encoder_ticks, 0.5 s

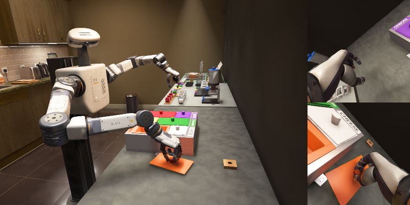R joints 62 59 -70 98 59 -54 29, 609 -297 809, 0 0 -100, 98 22 0, 12, tips 15 31 124, 24 59 125, 6 58 125, -10 40 64, -21 39 58. L joints 132 76 -123 116 79 -64 41, 521 359 993, 0 0 -100, -100 1 0, 29, tips 11 -14 124, 21 -72 125, 6 -44 74, -9 -40 66, -22 -39 60. Torso joints 605. Base. Camera 760 -1043 1282, -26 92 -27, 96 26 -6
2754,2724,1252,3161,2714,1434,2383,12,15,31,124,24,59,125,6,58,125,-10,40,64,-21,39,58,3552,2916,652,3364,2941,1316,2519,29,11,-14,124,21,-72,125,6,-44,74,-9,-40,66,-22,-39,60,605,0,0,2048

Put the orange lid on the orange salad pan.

2831,2738,1288,3183,2806,1346,2318,0,16,38,122,23,56,124,6,54,123,-10,40,59,-21,40,53,3552,2916,651,3364,2941,1317,2519,29,11,-15,124,21,-73,125,6,-44,74,-9,-40,66,-21,-39,60,605,0,0,2048
